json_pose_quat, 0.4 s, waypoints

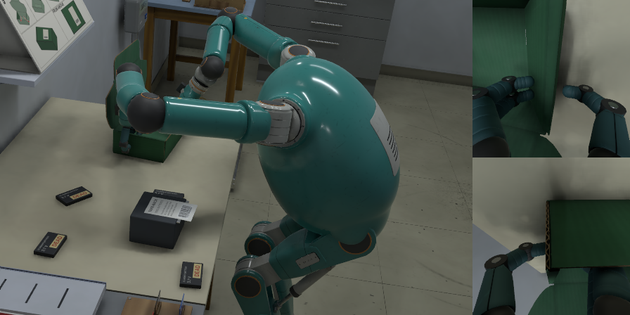R 468 -112 26, 52 4 -85, -7 100 0, 5, tips 0 -12 128, 12 10 129, -12 9 129. L 512 115 35, 0 -17 -99, -3 98 -17, 39, tips 0 24 129, 12 -31 131, -12 -32 132. Base. Camera -104 1819 972, 15 -87 -46, -97 -23 11
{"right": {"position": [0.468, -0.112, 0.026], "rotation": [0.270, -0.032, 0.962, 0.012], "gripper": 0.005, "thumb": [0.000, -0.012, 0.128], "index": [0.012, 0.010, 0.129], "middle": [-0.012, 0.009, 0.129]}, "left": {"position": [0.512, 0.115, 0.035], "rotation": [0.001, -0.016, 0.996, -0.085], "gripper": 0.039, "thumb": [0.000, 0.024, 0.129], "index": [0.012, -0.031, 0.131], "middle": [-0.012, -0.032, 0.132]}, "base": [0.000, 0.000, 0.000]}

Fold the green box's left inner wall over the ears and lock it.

{"right": {"position": [0.467, -0.112, 0.021], "rotation": [0.266, -0.034, 0.963, 0.011], "gripper": 0.000, "thumb": [0.000, 0.001, 0.120], "index": [0.012, 0.001, 0.124], "middle": [-0.012, -0.001, 0.124]}, "left": {"position": [0.517, 0.111, 0.028], "rotation": [-0.001, -0.007, 1.000, -0.020], "gripper": 0.038, "index": [0.012, -0.030, 0.130], "middle": [-0.012, -0.031, 0.132]}}
